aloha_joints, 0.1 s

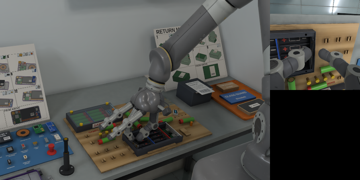R joints 33 36 41 123 -17 34 -90, 489 108 71, -4 32 -95, -1 95 32, 12, tips 0 -19 176, 30 124 158, 0 17 178, -30 124 157. Torso joints 755. Camera -261 594 720, 75 -47 -47, -49 -87 7
[0.574, 0.628, 0.717, 2.153, -0.302, 0.601, -1.568, 0.08, 0.000, -0.019, 0.176, 0.030, 0.124, 0.158, 0.000, 0.017, 0.178, -0.030, 0.124, 0.157, 0.755]

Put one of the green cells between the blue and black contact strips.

[0.580, 0.597, 0.740, 2.169, -0.287, 0.613, -1.562, 0.08, 0.000, -0.019, 0.176, 0.030, 0.125, 0.157, 0.000, 0.016, 0.178, -0.030, 0.124, 0.157, 0.755]
